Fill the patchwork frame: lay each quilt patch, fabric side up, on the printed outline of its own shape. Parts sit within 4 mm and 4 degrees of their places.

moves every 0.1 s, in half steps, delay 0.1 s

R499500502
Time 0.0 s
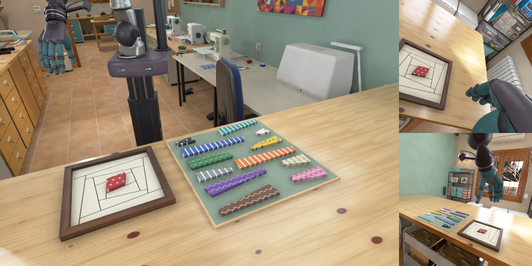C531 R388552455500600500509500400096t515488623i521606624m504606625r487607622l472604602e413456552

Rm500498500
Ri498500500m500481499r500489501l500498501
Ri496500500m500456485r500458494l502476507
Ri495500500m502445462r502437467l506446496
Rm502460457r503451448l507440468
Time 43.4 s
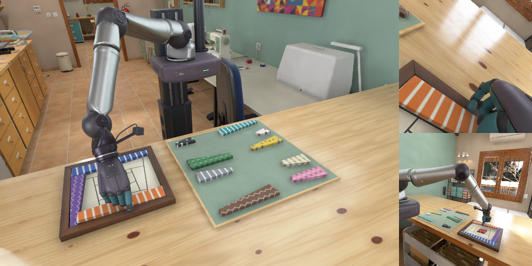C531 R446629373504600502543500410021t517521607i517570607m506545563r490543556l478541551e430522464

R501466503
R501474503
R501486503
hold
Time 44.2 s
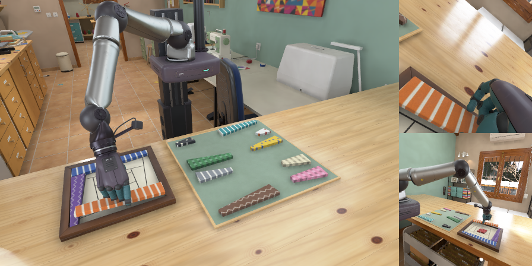C531 R446625373506600502543500410021t517521607i517570607m506545563r490543556l478541551e430519465

R499508509509498477500
R501510506
R499512502
R497514501
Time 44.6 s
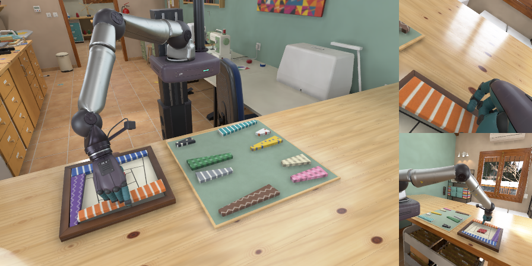C531 R446627374515599507544499410021t517521607i517570607m506545563r490543556l478541551e428524465

R496512500
R496508500
R497506501498500503500
R499506502499500506500
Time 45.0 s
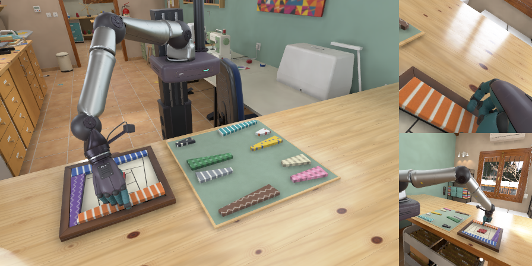C531 R446629373515599506544499410021t517521607i517570607m506545563r490543556l478541551e427526465

R503506502498500508500
R506504499
R506502499498500503500
hold
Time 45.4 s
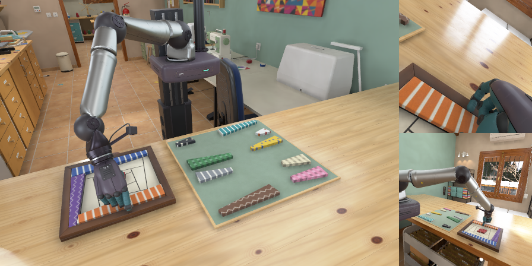C531 R446630373512599506544500410021t517521607i517570607m506545563r490543556l478541551e428526464

hold
Ri501495499
hold
hold
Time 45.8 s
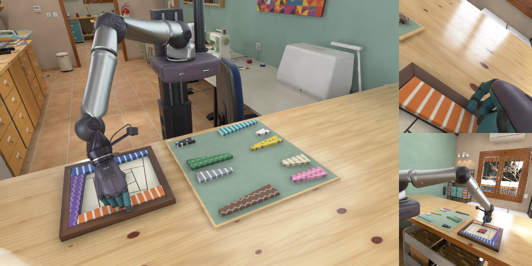C531 R446630373511599505544500410021t517522607i517570608m506545563r490543556l478541551e429526464

Rt500502499i500497499
R501496503t499500500i500500499
R501494503t500497500i500502500
R503490502t499495500i500504499
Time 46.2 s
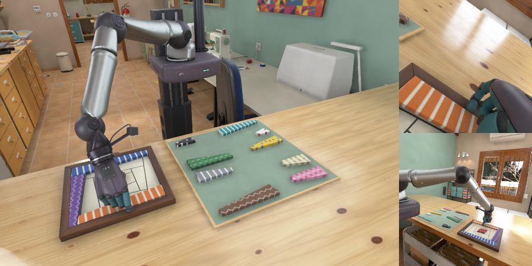C531 R446630373511599505544500410022t517521607i517570608m506545563r490543556l478541551e428526464

R512472503499500502500t499497500i499505500m500500502r500499501l500499501
R531454503t500500499i500502500m500499505r501497503
R572448505498500503500m500500506r500498506l501498505
R613452507498500503500t500502499m500500506l501499504
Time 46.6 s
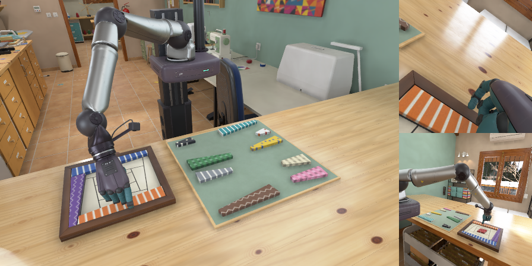C531 R451624373511599505543500410026t516519607i517574607m506544568r490540559l478540553e431520464

R643468508497500505500t500501500m500500505r500500503
R655484508497498505500m500499504r500500502l500501503
R657494508499498506500m500499503r500500502
R658498506499498506500r500500502l500500502
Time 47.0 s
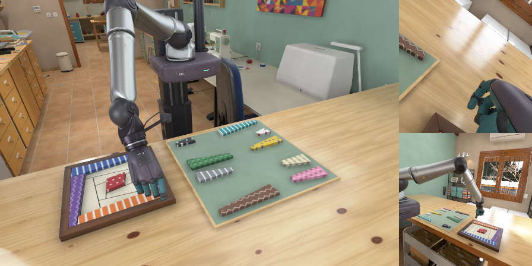C531 R476620373508600503544500410024t516520607i517574608m506543573r490540563l478540557e444511460

R660496507496500507500m500500501r500500502l500500501
R660498507496500507500r500500502
R659498509496500507500r500500502l501500501
R660498507497500505500
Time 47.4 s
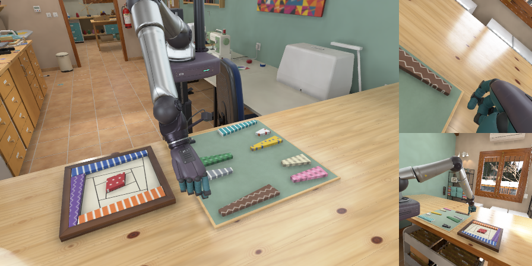C531 R503620374504600502544500410024t516520607i517574608m506543574r490540565l478540558e465506456

R660500507497500505500
R654504506497500505500l500499501
R630516507497498505500
R596524505
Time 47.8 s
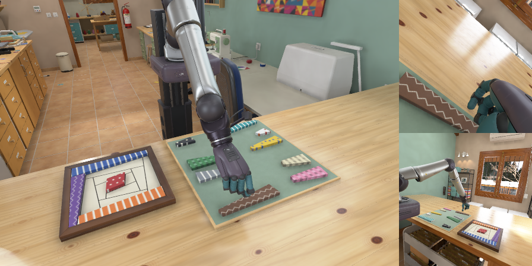C531 R529621375501600500545500410024t516520607i517574608m506543574r490540566l479539560e490507456

R553522505
hold
hold
R499500502
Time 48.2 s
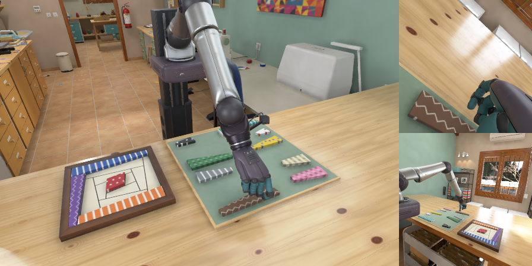C531 R536624375500600500545500411024t516520607i517574608m506543574r490540566l479539560e497509456

hold
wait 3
R494498501
hold
hold
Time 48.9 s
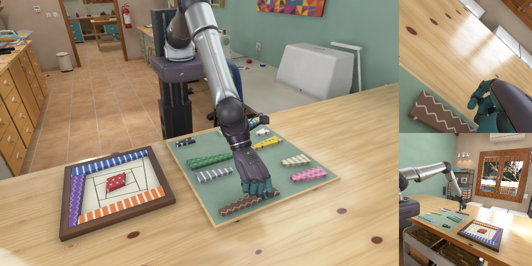C531 R535624375500600500545500411024t516520607i517574608m506543574r490540566l479539560e497510456

hold
hold
R499516502
R499532502
R499538502
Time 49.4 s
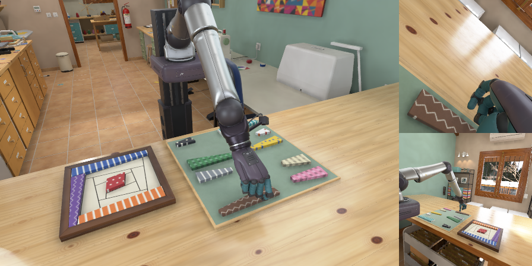C531 R535627375500600500545500411024t516520607i517574608m506543574r490540566l479539560e497511455

R499530502
R499520502
R499510502
R497506501
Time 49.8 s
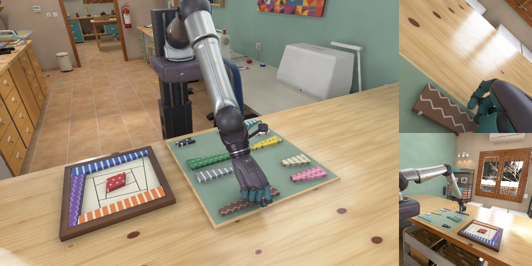C531 R536631375500600500545500411024t516520607i517574608m506543574r490540566l479539560e497515454

hold
hold
Rt500504500i500495500
hold
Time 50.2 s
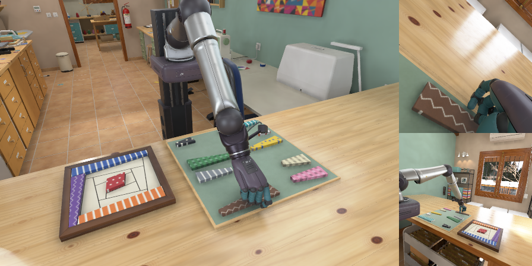C531 R535632375500600500545500411023t516520607i517573608m506543574r490540566l479539560e496515454

Ri500495500
Rt501503500i501495500
Rt501501500i501495500
Rt500500499i500499499
Rt500503498i500497498m500500497r500500498l500500498
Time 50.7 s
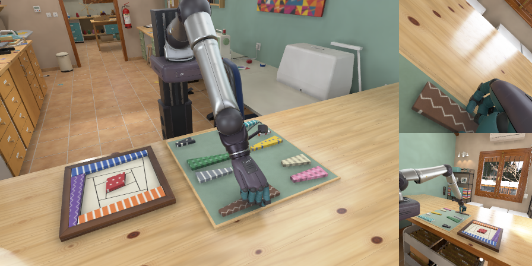C531 R535632375500600500545500411018t517523607i517567608m506543574r490540566l479539560e496515454

Rr500500497l501500497
Rt500504499i501496499m500500497r500500497
R499498502t500504499i501494499m500500497r500500497l501501497
Rm500500497r500500497
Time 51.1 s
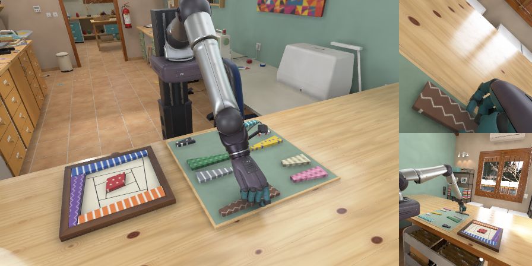C531 R535632375500600500545500411017t517524607i517568608m506543570r490540563l479539556e496515454

Rm500500497r500500497l500500498
Rm500500497r500500497l500500498
hold
Rm500500497r500501497l500501498
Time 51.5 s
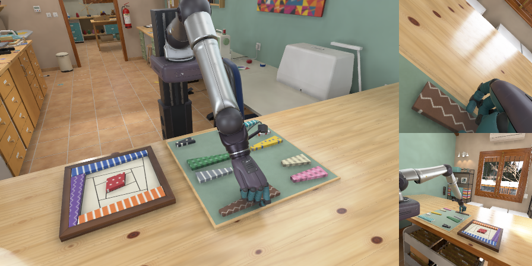C531 R535631375500600500545500411017t517524607i517568608m506544567r490540559l479540554e496515454

R498484503500502500500
R496458502
R474436512500516500500m500501498r500501499l500501499
R434428527500540500500
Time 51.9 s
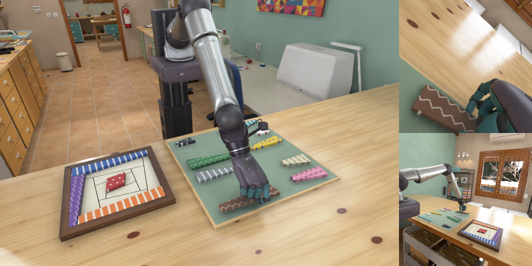C531 R534626375500600500543500409017t517524607i517568608m506544564r490541557l478541552e497510456

R393444544500564500500
R367464552500580500500r499501499l500501499
R353482555501588503500
R350490556501590503500
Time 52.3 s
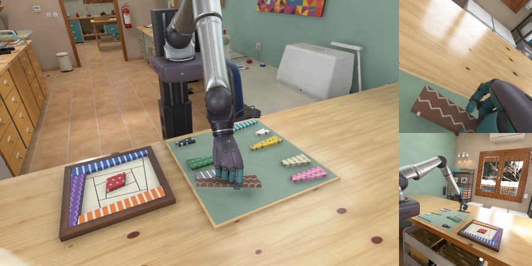C531 R515620384500600500502500400017t517524607i517568608m506545563r490542556l478542551e508499466

R350494556499592502500
R350494556499592502500
R349494555499590502500e620582541
R350494556499590502500e605600532
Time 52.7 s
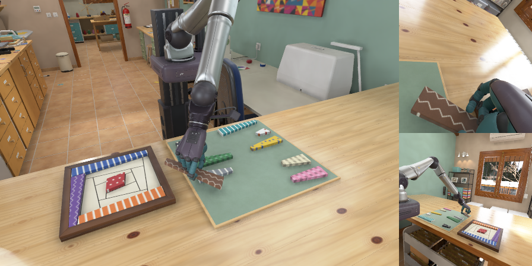C531 R489619393500600501451501413017t517524607i517568608m506545563r490542556l478542551e527504474

R353494555499590502500
R353498555499590502500
R365506551501582503500
R392518542501566503500
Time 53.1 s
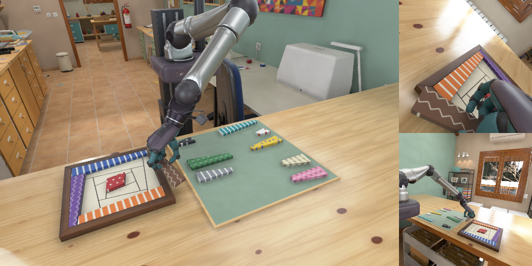C531 R465619402501600500414501449017t517524607i517568608m506545563r490542556l478542551e537521475

R426522529501544503500
R459516517
hold
hold
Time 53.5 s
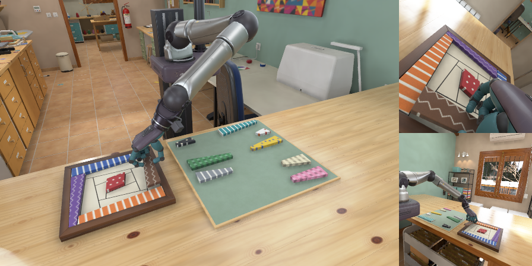C531 R456622406500600500406500466017t517524607i517568608m506545563r490542556l478542551e537529472

hold
R499500502
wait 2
R496516507485500493500
R491528511474500489500
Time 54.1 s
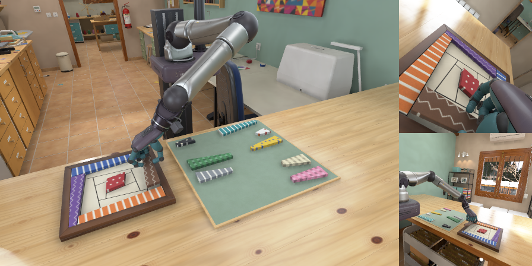C531 R456622406500600500406500466017t517524607i517568608m506545563r490542556l478542551e537529472

R490528513476500490500
R493518507484500495500
R499516502
R500516500
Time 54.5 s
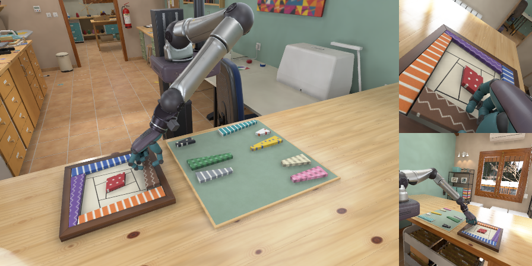C531 R455627407505599488406500466017t517524607i517568608m506545563r490542556l478542551e532522469

R501514498
R499508497
R498506499497502498500
R499504502492502498500
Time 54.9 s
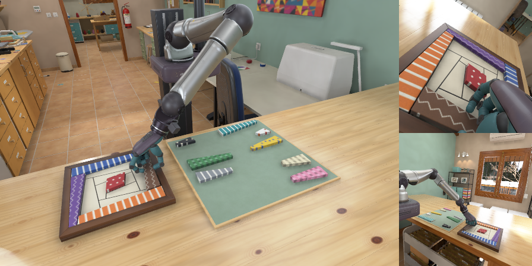C531 R455629406505599487406500466017t517524607i517568608m506545563r490542556l478542551e532524469

R501504506492500498500
R505504508492500498500
hold
hold
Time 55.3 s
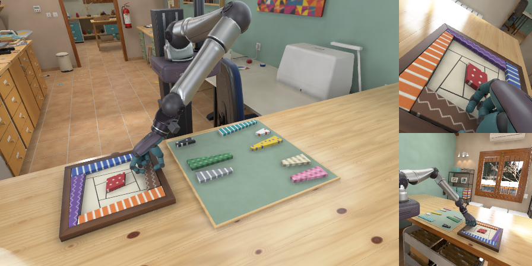C531 R456630406506598483406500466017t517524607i517568608m506545563r490542556l478542551e529520468

hold
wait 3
R499502502
hold
hold
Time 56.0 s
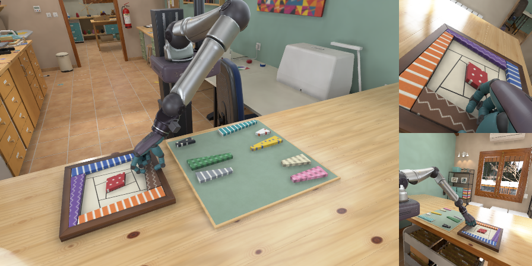C531 R456630406506598482406500466017t517524607i517568608m506545563r490542556l478542551e529520468

hold
R498498503t499503499i501495498r500501500
Rt500501499i500498499
R499496502t500499500i500501500r500499500
R499490502500498500500t500496500i500503500r500499500
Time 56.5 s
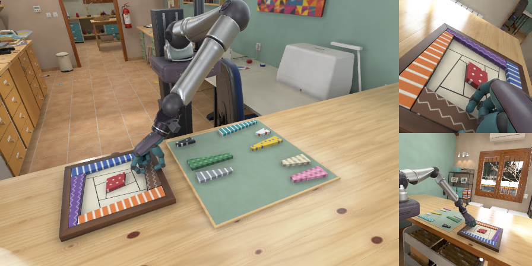C531 R456630407506598482406500467017t517524607i517568608m506545563r490542556l478542551e529520468

R503472507500490500500i500504500
R506454513501482498500t499496500i499506500m500499504r500500503l501498502
R512452522503466499500t499497500i499506500m500499507r500499503l500499502
R521460527502454501500i499504499m500499507r500499507l500499504e336354495
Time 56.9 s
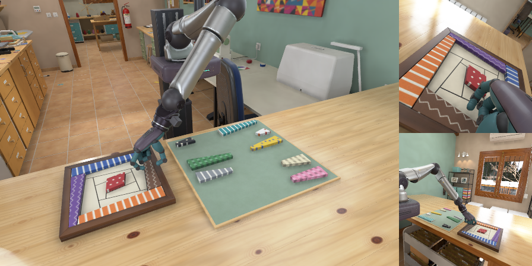C531 R457624409508598484409501458025t516519607i517574608m506543567r490541558l478541552e520506468

R530468528502442501500m500500506l500499503e317372500
R539476531500428500500m500500504l501497504e315404506
R549486535500416500500m500500503r500500502l501498503e322432510
R555492541500410500500r500500502l501500504e332456514
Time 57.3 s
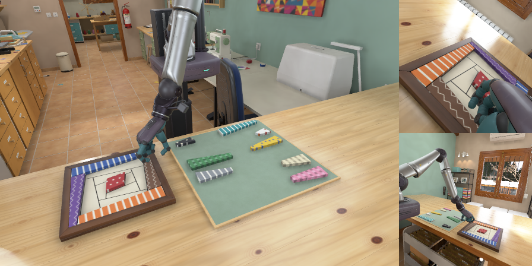C531 R463621414512599490432500426027t516518607i516576607m506543573r490540564l479538557e490488468

R555494544500408500500r500500502l501500502e343474518
R554496545500408500500
R553498547500408500500l500500501
R553500547502406501500
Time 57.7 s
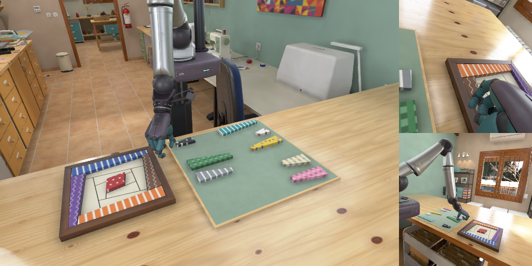C531 R473620422514599497480500402027t516518607i516576607m506543574r490540566l479539559e466484471

R554502550501406503500
R553502551501408503500
R550502552502410501500
R541502544500422500500
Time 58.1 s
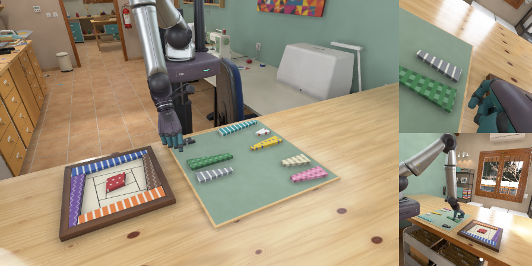C531 R483620430512599505535500406027t516518607i516576607m506543574r490540566l479539560e448486475

R532502536500436500500
R528506531500448500500
R527506528502452501500e325624559
R528502527499450502500e310674576
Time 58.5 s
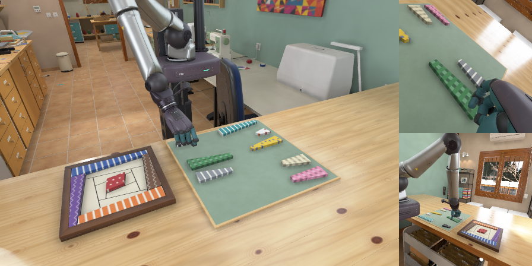C531 R488621436508599509565501424027t516518607i516576607m506543574r490540566l479539560e425496482

R528496527497446501500e340680573
R532492529496438500500e396658551
R543494536496428500500e445636520
R553496544497418501500e474616496
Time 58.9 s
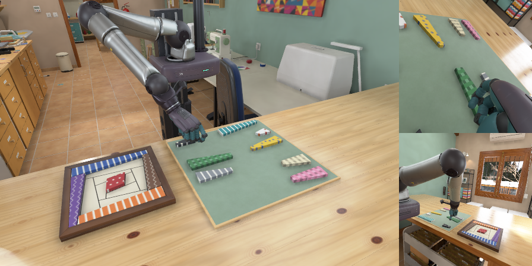C531 R493620441504600509587501452027t516518607i516576607m506543574r490540566l479539560e404524491

R555498548497410501500
R556498551498408499500
R554500550497408498500
R556500551497408498500e544552436
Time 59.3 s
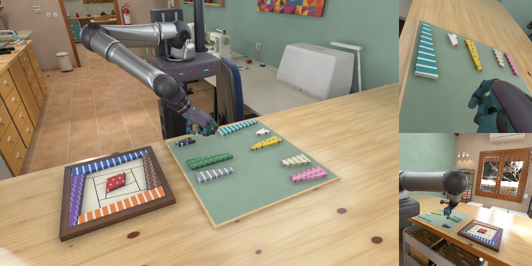C531 R502620448500600508600500503027t516518607i516576607m506543574r490540566l479539560e405539485

R556498551497408498500e556540429
R554498550498408499500e566532423
R554498550498408499500e573528423
R554500550497408498500
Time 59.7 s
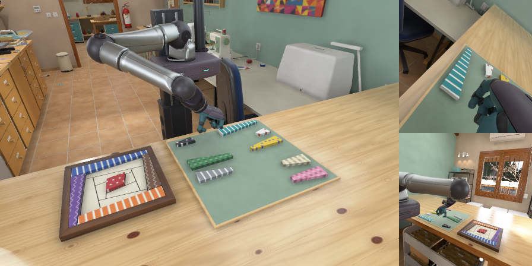C531 R511620457497600505584500554027t516518607i516576607m506543574r490540566l479539560e416545473

R553498551497408498500
R551500550497408498500e596510428
R553498551499408497500e603514432
R554500550499408497500
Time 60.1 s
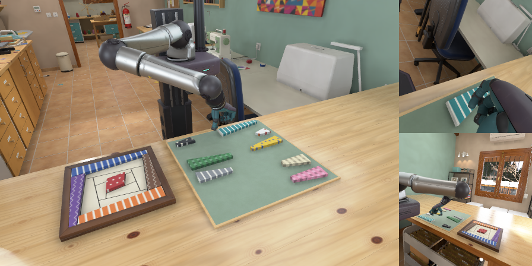C531 R520620465497600501543500590027t516518607i516576607m506543574r490540566l479539560e431547460

R552498549499408497500
R551500550499410497500e620504450
R551502550499410497500e625504457
R549506549502412497500e624510466
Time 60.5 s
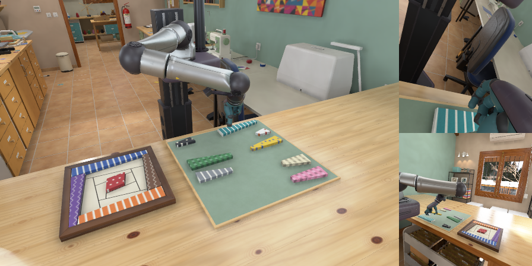C531 R530620473499600500490500599027t516518607i516576607m506543574r490540566l479539560e452548451

R541518540501426498500e606512476
R529528530501446498500
R515524518500470500500
R506512509500486500500
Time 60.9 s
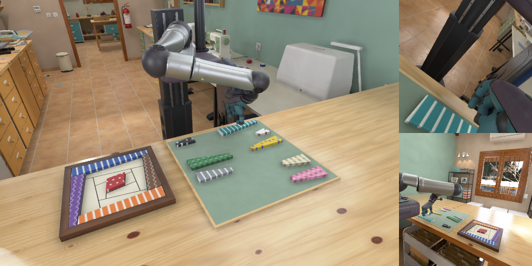C531 R536624478500600500455500589027t516518607i516576607m506543574r490540566l479539560e467550448

hold
hold
R497502501
R499516502501502498500
